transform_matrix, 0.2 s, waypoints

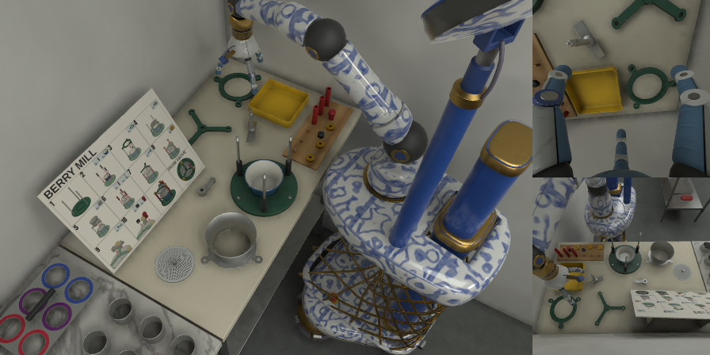R 613 15 162, -1 0 -100, 90 -43 -1, 142, tips 0 -82 147, 71 41 146, -71 41 147. Base. Camera -193 838 1222, 38 -44 -82, -75 -66 1
matrix: 0.429 0.903 -0.009 0.613 0.903 -0.429 -0.001 0.015 -0.005 -0.007 -1.000 0.162; gripper: 0.142; thumb: 0.000 -0.082 0.147; index: 0.071 0.041 0.146; middle: -0.071 0.041 0.147
base: 0.000 0.000 0.000

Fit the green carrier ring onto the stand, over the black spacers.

matrix: 0.430 0.903 0.003 0.655 0.903 -0.430 -0.001 -0.017 0.000 0.003 -1.000 0.150
